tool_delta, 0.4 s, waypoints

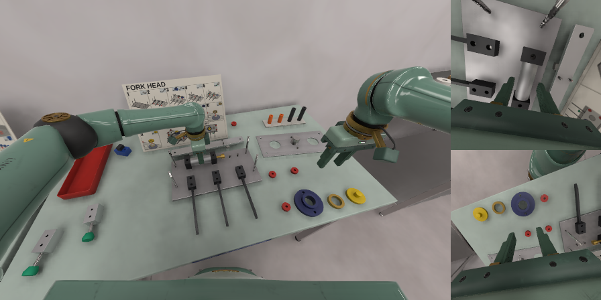R 299 345 256, 0 100 0, -99 0 -14, 43. L -105 493 397, -1 100 -1, -24 1 97, 46. Base. Head 0 49. Camera 555, 0 75 66, 100 0 0

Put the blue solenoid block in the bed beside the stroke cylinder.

R500500500 L501501397500500500500 B500500500
